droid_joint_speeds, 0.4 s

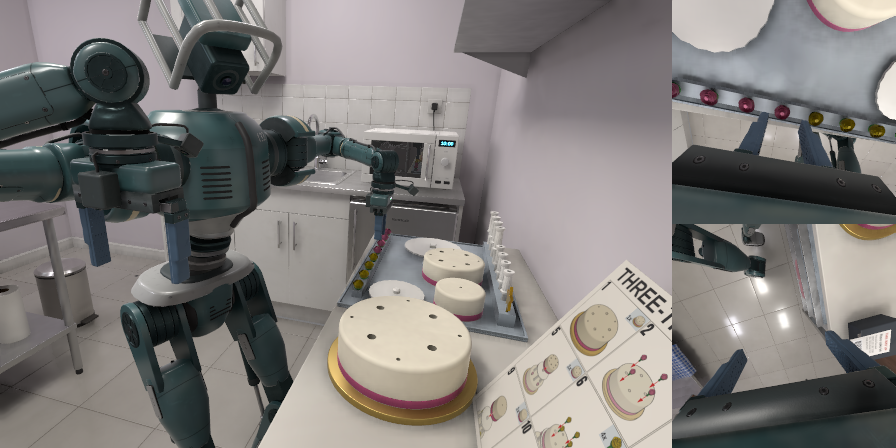R joints 110 78 -80 129 -67 109 -51, 301 -307 253, 0 0 -100, 96 29 0, 110. L joints 91 111 -96 137 86 -86 44, 237 412 89, 0 -1 -100, 31 -95 1, 43. Torso joints 427. Base. Camera 724 -501 438, -55 78 -30, 81 59 4

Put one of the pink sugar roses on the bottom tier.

[0.00, 0.00, 0.00, 0.00, 0.00, 0.00, 0.00, 0.00, -0.02, 0.02, -0.02, 0.01, -0.04, 0.03, 0.00, 0.65, 0.000, 0.000, 0.000, 0.000]
